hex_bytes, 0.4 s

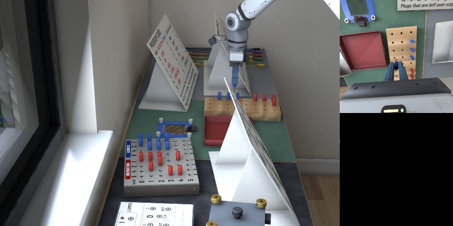R 233 736 1827, -1 100 0, 9 0 100, 12. Base. Camera 880, 0 43 90, 100 0 0

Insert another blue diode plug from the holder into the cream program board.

A3741F78A7EE80177BFFF800800800
